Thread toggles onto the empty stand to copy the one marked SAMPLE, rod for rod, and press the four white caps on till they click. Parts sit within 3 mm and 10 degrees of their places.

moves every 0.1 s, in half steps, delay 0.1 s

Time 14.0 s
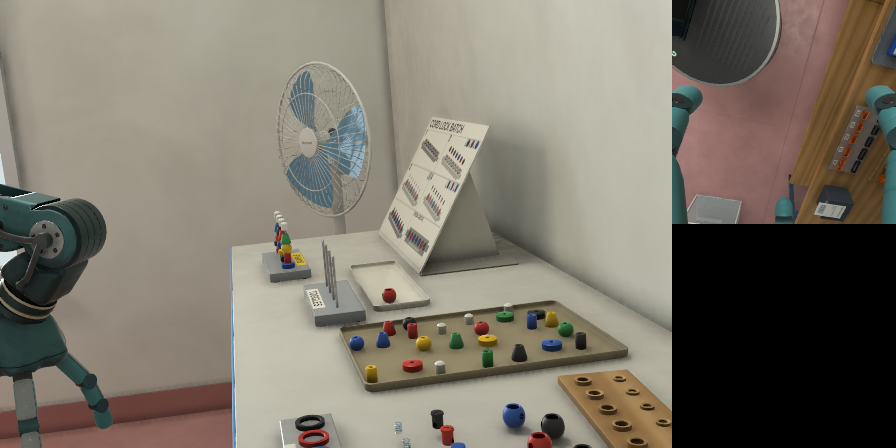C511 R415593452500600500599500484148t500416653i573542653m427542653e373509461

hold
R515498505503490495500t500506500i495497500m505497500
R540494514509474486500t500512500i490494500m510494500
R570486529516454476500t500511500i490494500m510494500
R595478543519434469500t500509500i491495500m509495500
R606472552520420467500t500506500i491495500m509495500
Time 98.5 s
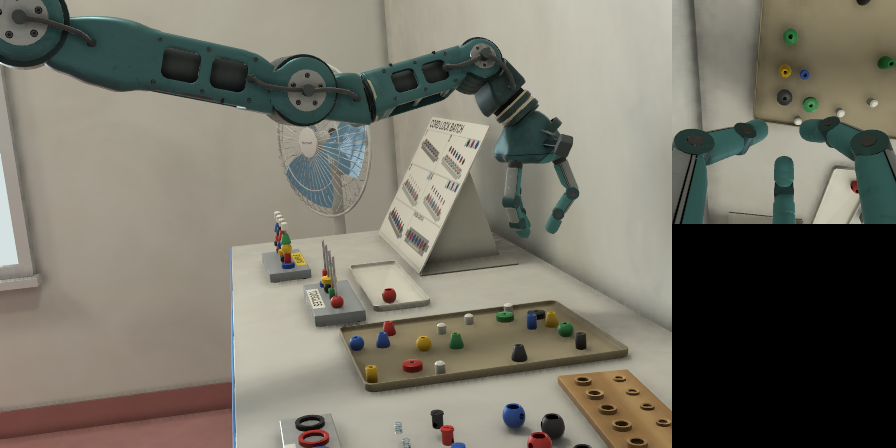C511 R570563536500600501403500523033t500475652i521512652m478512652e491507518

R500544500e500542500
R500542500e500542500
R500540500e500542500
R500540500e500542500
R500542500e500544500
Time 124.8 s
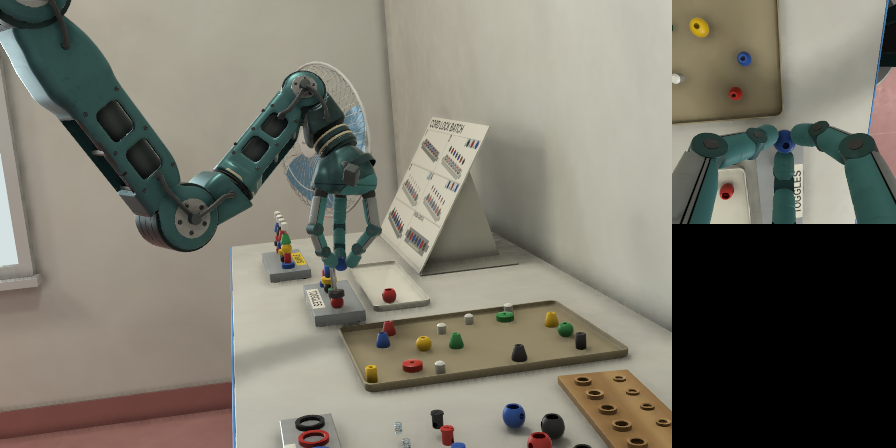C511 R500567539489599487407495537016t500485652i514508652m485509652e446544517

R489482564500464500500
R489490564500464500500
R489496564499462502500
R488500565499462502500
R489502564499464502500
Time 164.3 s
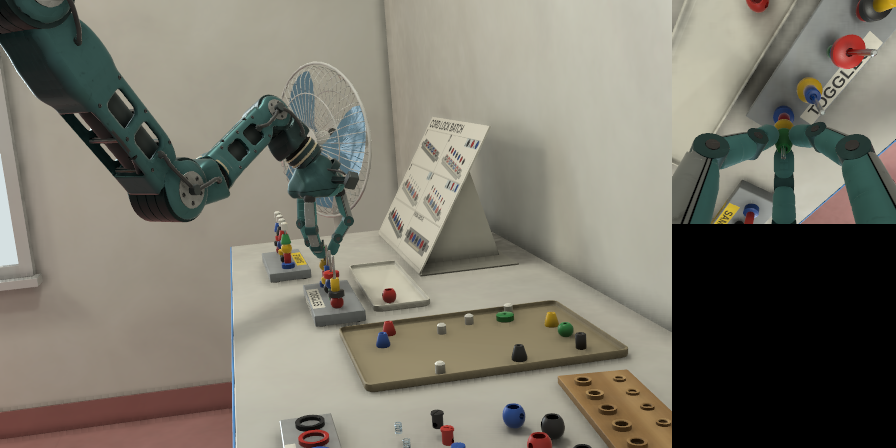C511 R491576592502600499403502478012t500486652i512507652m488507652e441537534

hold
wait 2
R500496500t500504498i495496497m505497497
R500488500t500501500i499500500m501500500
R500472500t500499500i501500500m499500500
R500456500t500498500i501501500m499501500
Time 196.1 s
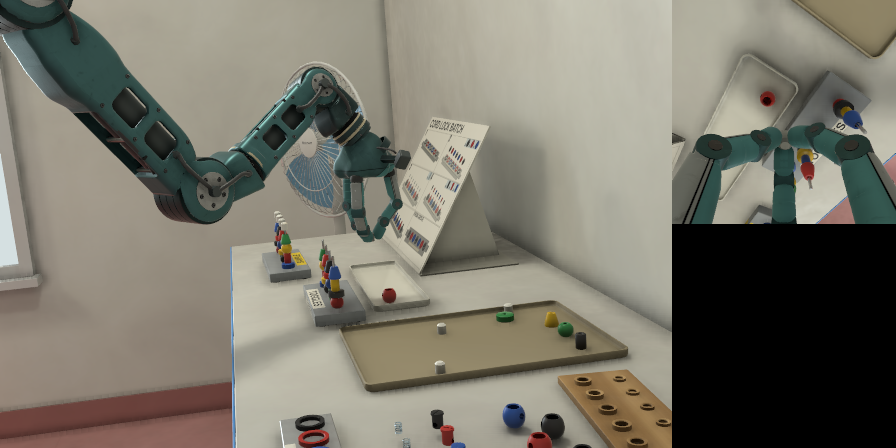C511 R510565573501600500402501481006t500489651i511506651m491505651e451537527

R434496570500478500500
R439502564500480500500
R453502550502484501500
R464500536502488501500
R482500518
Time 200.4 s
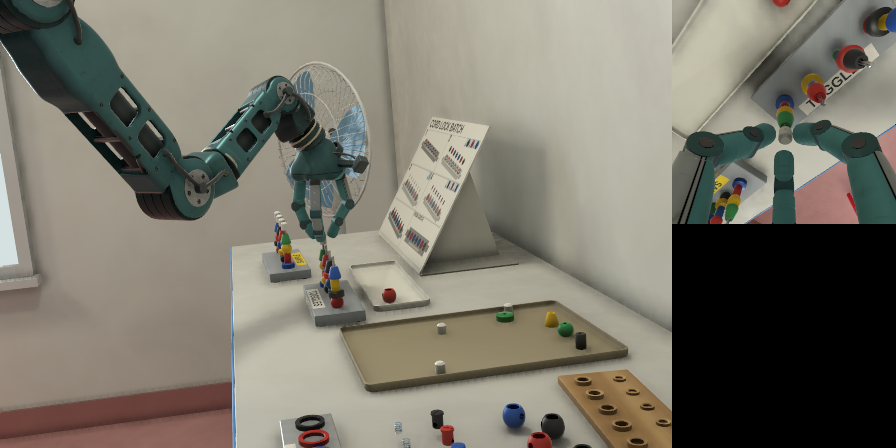C511 R491567592497600503408498461019t500482652i516509652m485509652e443536534

R515490456500508500500t500499500
R526500430499514502500
R533500411497520501500
R537498398498524499500
R538498392498524499500
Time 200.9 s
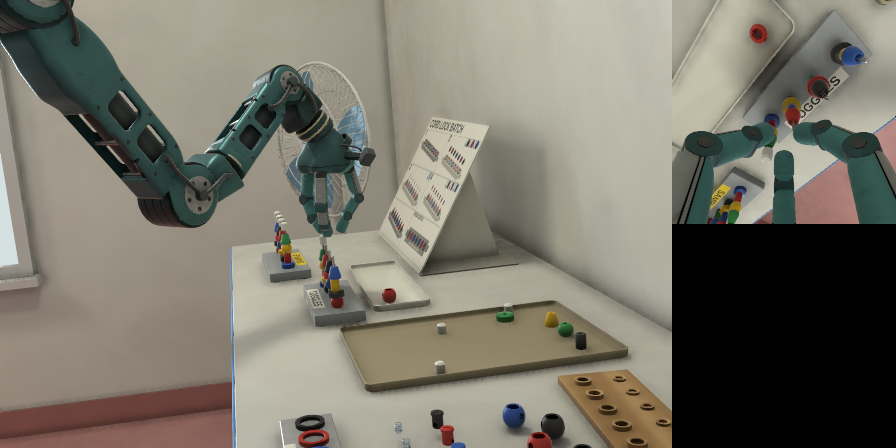C511 R496564580497600503405498470020t500481652i516509652m485509652e445539528

R538500392497526501500
R538502396497526501500
R537504398498528499500
R537510398498528499500
R537520398496528500500
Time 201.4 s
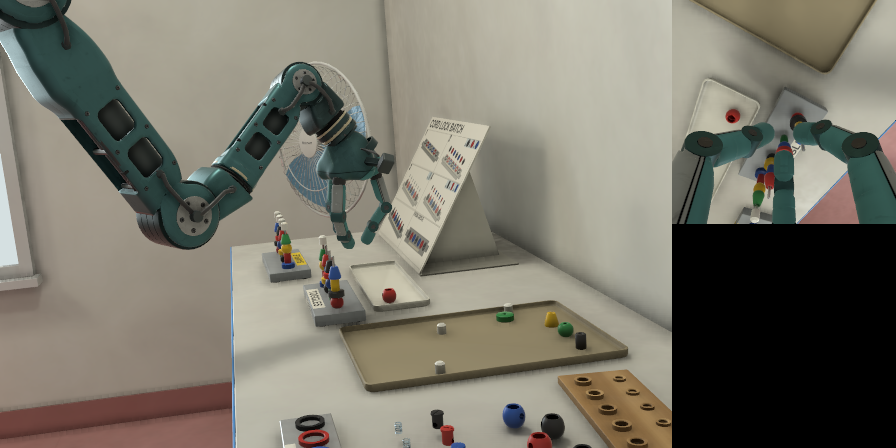C511 R506564552498600503400498493020t500481652i516509652m485509652e447544516

R538526396496528500500
R537530398498528499500
R536532400498528499500
R536532402498528499500
R536532402498528499500
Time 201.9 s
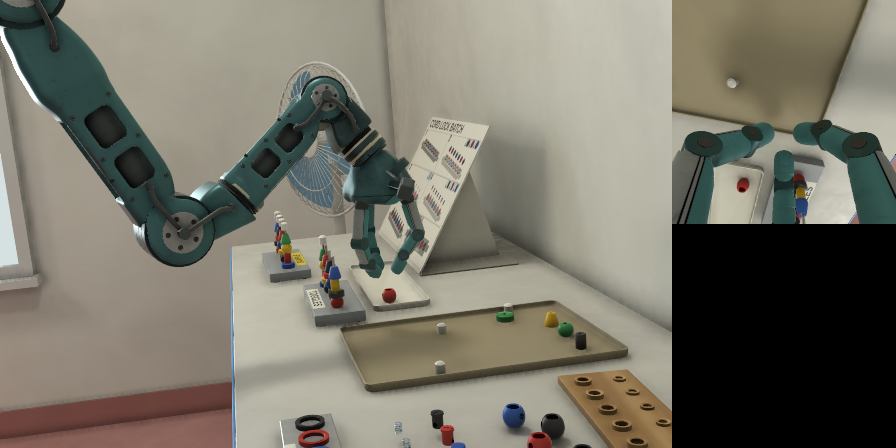C511 R515571526498600502402498517020t500481652i516509652m485509652e447546505

R536532400496528498500
R537534398496528498500
R535534403498526499500
R532532413499524497500
R525528432499518497500
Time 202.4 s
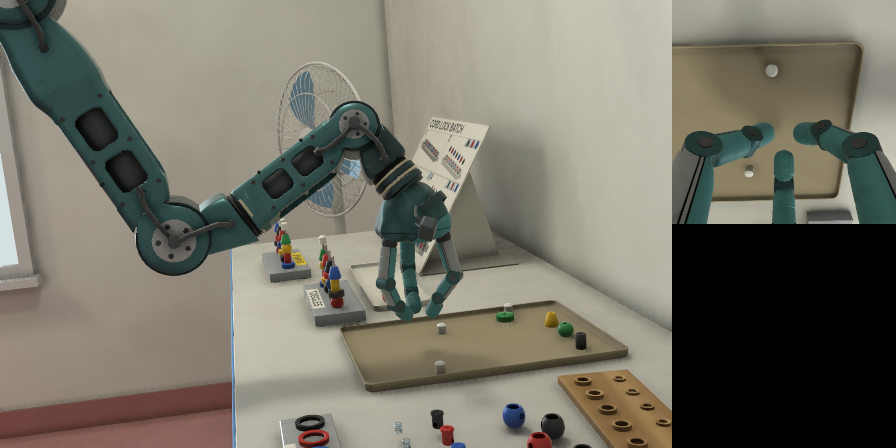C511 R525579501499600501409499541020t500481652i516509652m485509652e449547496

R517524453498512499500
R507516477498506499500
R502506492
hold
hold
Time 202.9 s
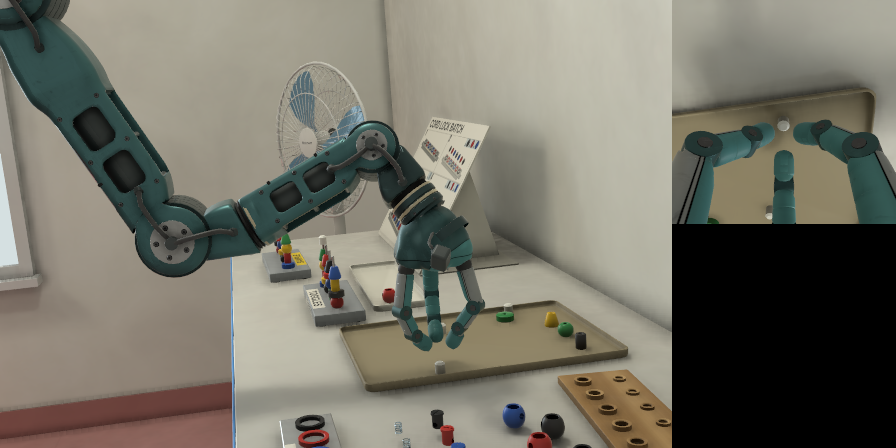C511 R528584490499600500413499550020t500481652i516509652m485509652e451546493

R502516501
R502532501
R500538500
R500532500
R500522500
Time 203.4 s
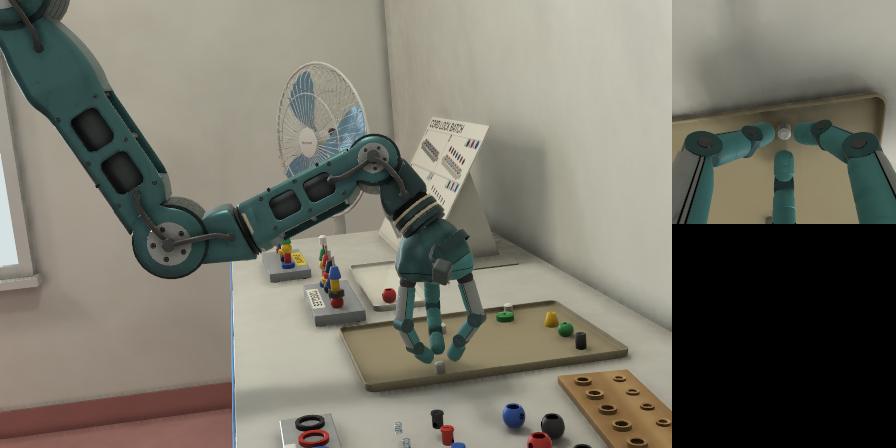C511 R529589490500600500413500550020t500481652i516509652m485509652e450547493

R500512500
R500506500
hold
hold
hold
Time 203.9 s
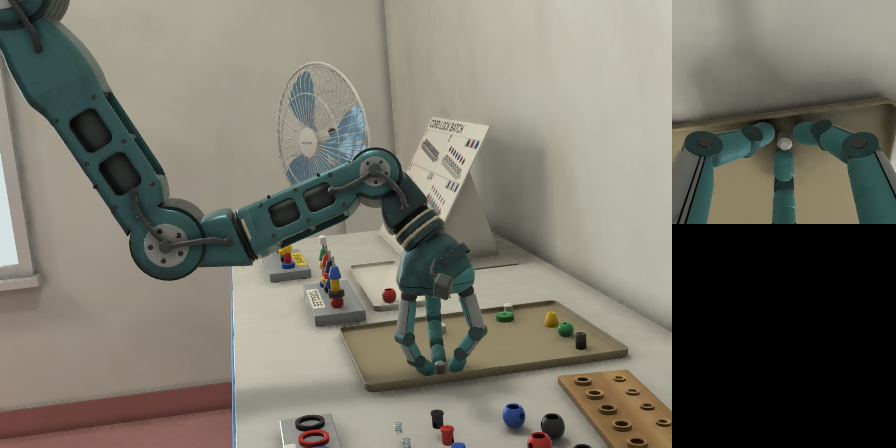C511 R529593490500600500413500550020t500481652i516509652m485509652e449547493

Rt500505500i496498500m504498500
hold
Rt500505500i496498500m504498500
Rt500505500i496498500m504498500
Rt500505500i496498500m504498500
Rt500503498i495497497m505497497
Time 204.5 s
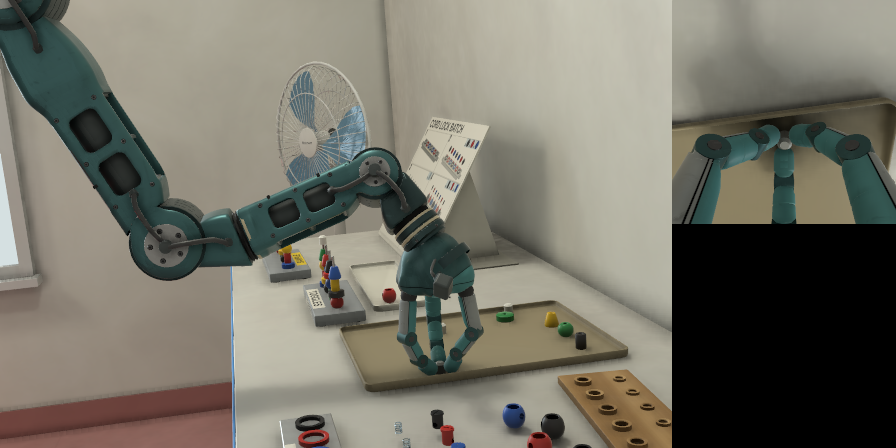C511 R529593490500600500413500550010t500487653i512507653m488507653e449547493

Rt500511493i484491490m515491490
Rt500519487i475486481m525486481
R500494500t500522486i473484479m527485479
R500480500t500521487
R498462508500498500500t500520488
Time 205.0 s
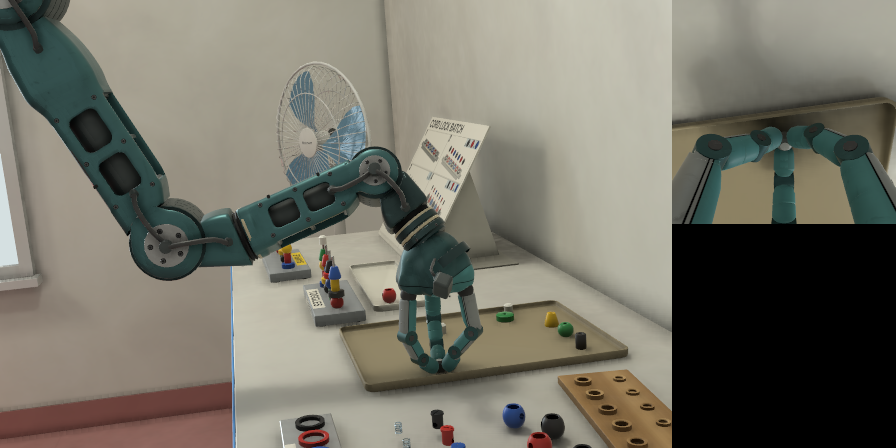C511 R529592490500600500413500550006t500489651i510506651m490506651e449547493

R492444521500496500500i474485480
R481440547500488500500
R472448575500480500500
R464458596500474500500
R461464601500472500500
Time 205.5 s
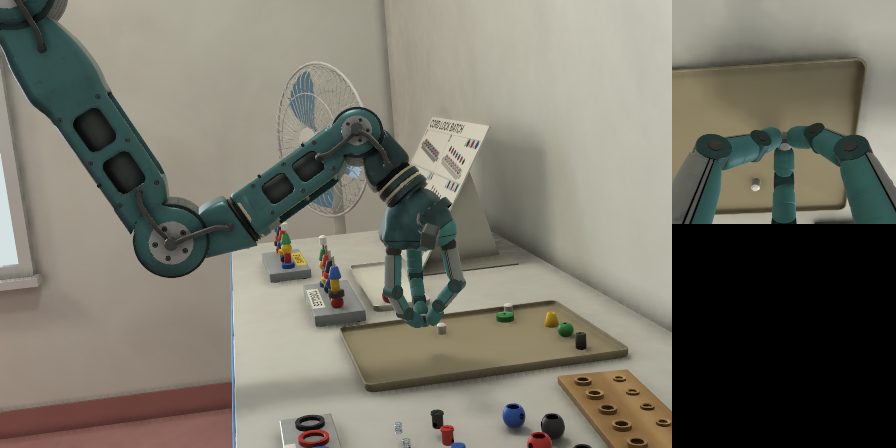C511 R524579501501600500409501541006t500489651i510506651m490506651e449547496

R459468600499472502500
R460468603501472503500
R460466603502470501500
R461466601502470501500
R462468599501472503500
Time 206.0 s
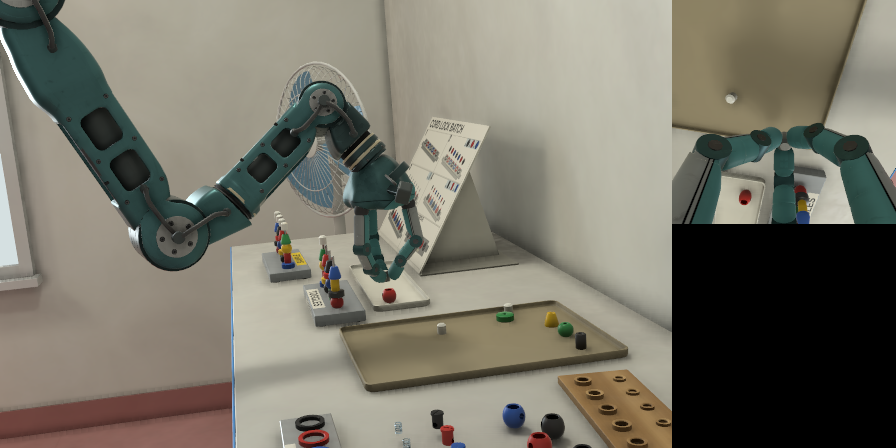C511 R514570527501600499401501516006t500489651i510506651m490506651e446547505

R462470599501472503500
R461476601500472500500
R459484605500470500500
R458490607502470501500
R459496605502472501500
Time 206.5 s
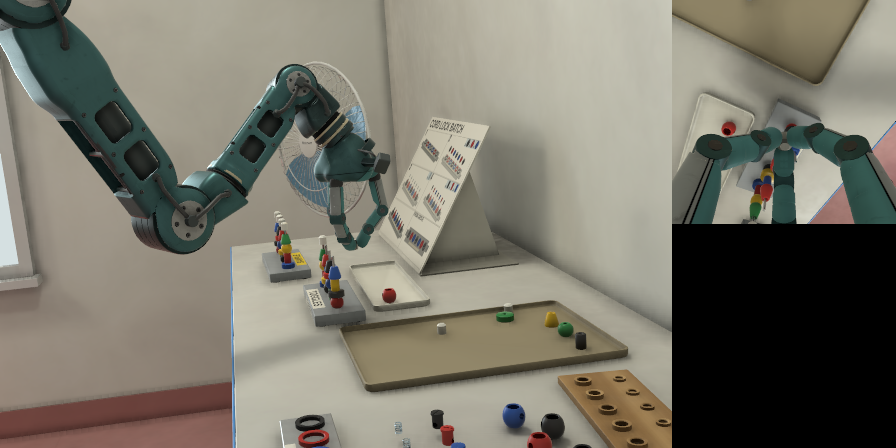C511 R504564554500600499400500490006t500489651i510506651m490506651e445545516

R461500601502474501500
R464502594502476501500
R469502581502480501500
R476500562502486501500
R483500539502490501500
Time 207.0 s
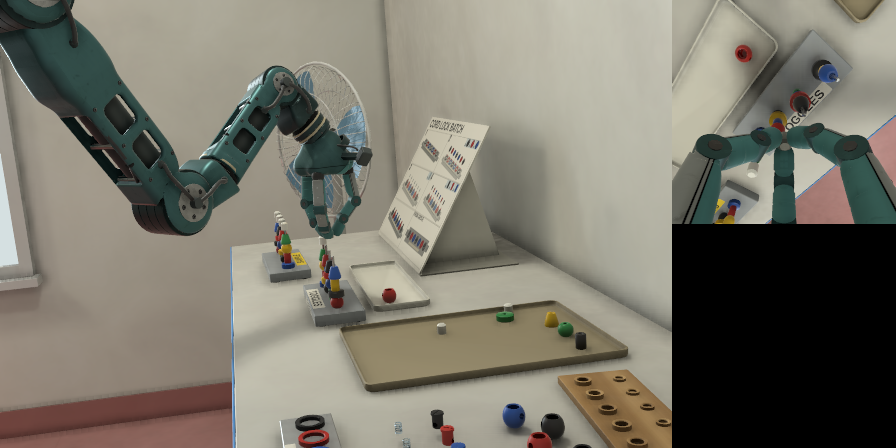C511 R494564577500600499405500470006t500489651i510506651m490506651e443541527

hold
R498500504
hold
hold
R501510498
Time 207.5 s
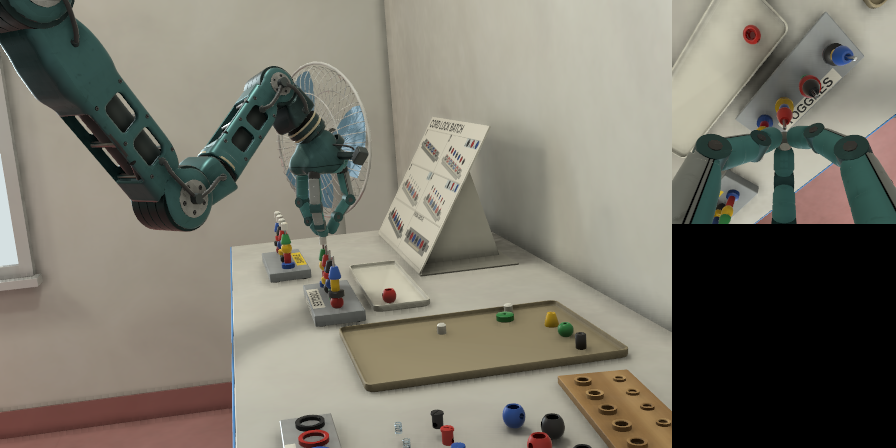C511 R493564581500600500406500467006t500489651i510506651m490506651e443540529

R501520498
R501522498
R500518500
R500518500
R500518500
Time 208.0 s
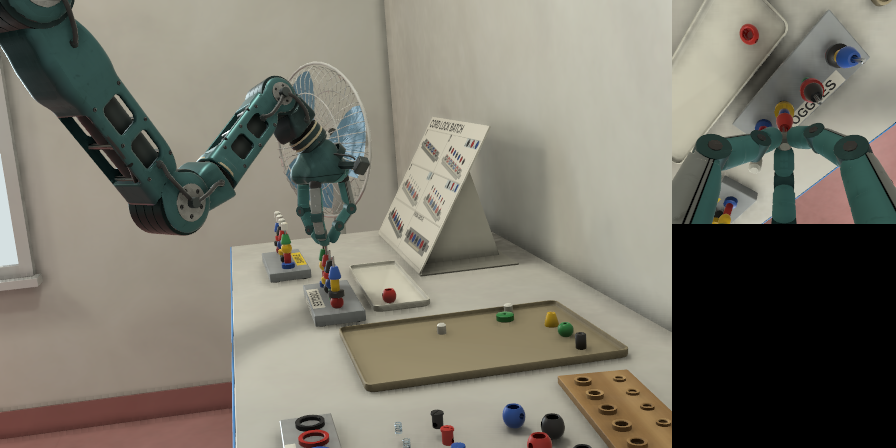C511 R493569581499600500406499467006t500489651i510506651m490506651e442541528

R500516500
R500514500
R500516500
R500518500
hold
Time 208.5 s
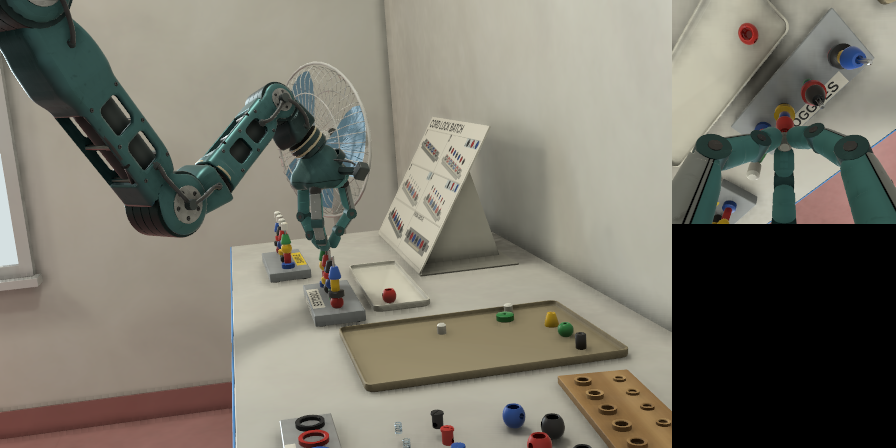C511 R493570581500600501406500467006t500489651i510506651m490506651e441541527

hold
R500508500
R500500500
R500498500
R500496500
hold
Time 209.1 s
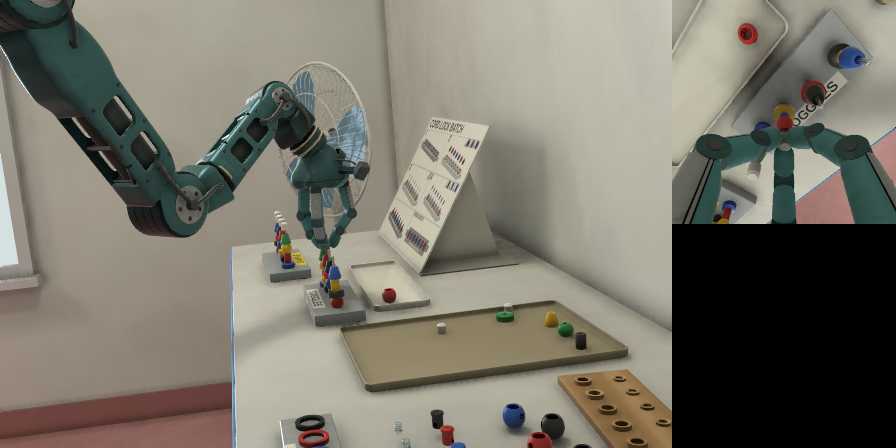C511 R493570581500600500406500467006t500489651i510506651m490506651e441541527

R500496500i474486481m527485479
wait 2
Rt500510495i486493492m515492491
Rt500499500i499500500m501500500
Ri501500500m499500500
Rt500499499i501501499m499501499
Rt500499499i501501499m499501499
Rt500498499i501501499m498501499
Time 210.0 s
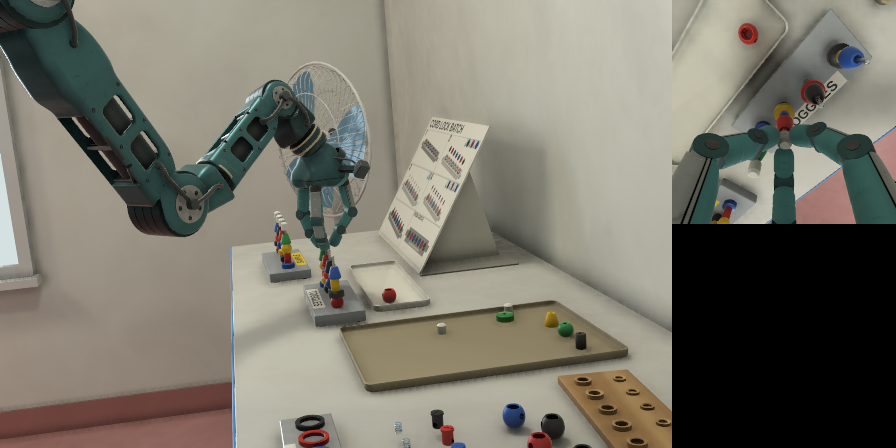C511 R493570581500600500406500467011t500487651i513507652m488507652e442541527

Rt500498500i502501500
hold
R500498500t500498501m498501501
R500496500t500498501i501501501
R500486500t500497501m498501501
R501472498i501501501
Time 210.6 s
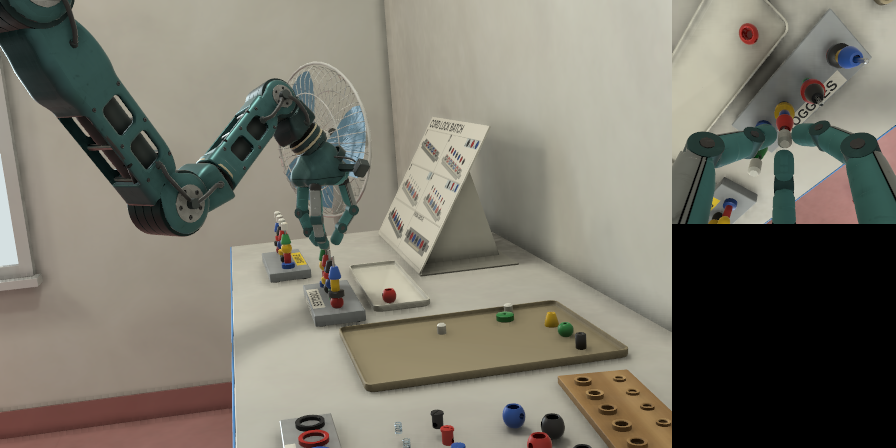C511 R493569581500600500406500467017t500483652i515509652m485509652e442541527

R507470490500504500500
R520482474499508502500
R536494455499514502500
R548498439500518500500
R556500427500522500500
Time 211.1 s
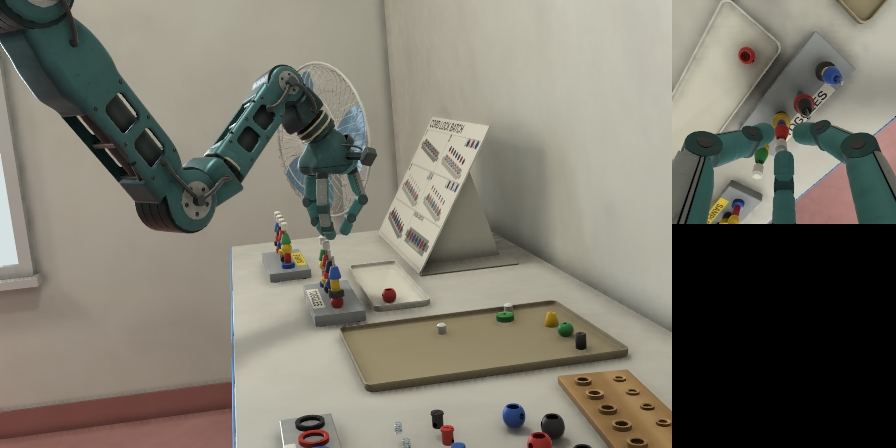C511 R498564574499600500404499474020t500481652i516509653m484509652e445540527

R560502420500524500500
R563508418498526499500
R562518419498524499500
R559530422498522499500
R555540425501522498500
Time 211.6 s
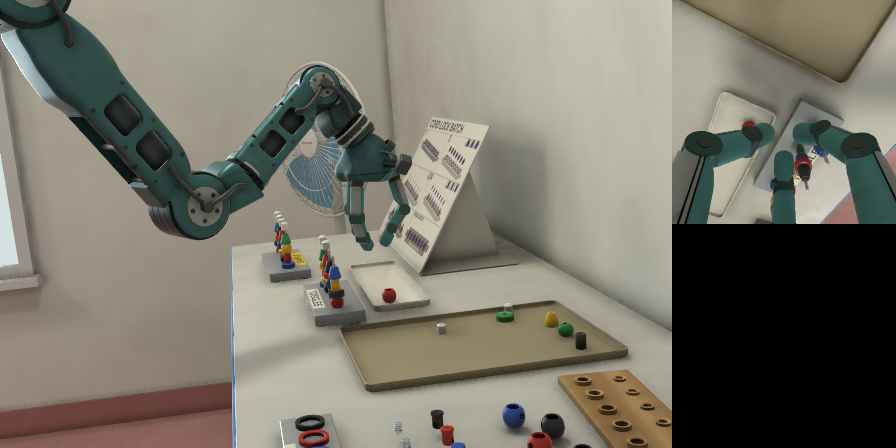C511 R514566554499600500400499494020t500481652i516509653m484509652e450541519

R554544427499522497500
R554546431498522499500
R554546431498520499500
R554546433501520498500
R545542442501516498500
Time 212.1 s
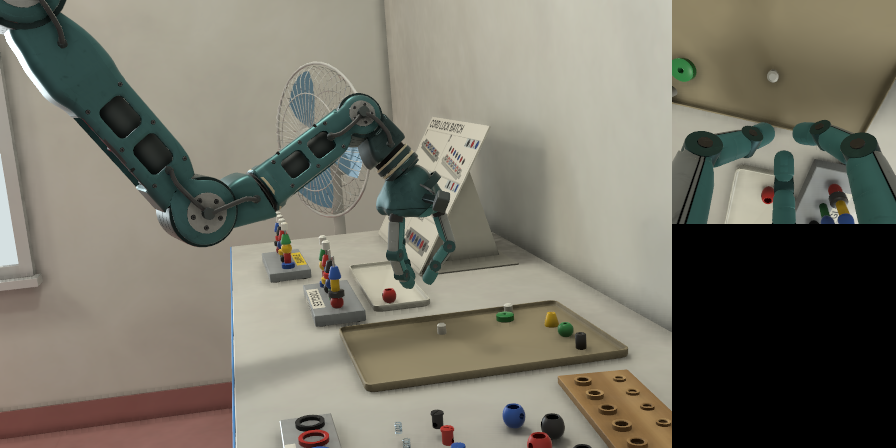C511 R528578536499600500401499513020t500481652i516509653m484509652e454542511

R533534456499512497500
R520522474499508497500
R507510490
R501502498
hold
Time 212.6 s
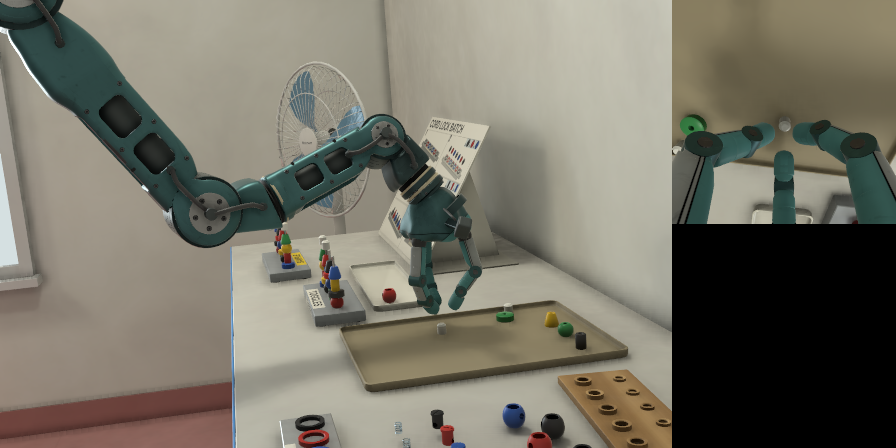C511 R534584528500600500402500521020t500481652i516509653m484509652e457541507

hold
R498516499
R498532499
R498538499
R500532500
R500522500
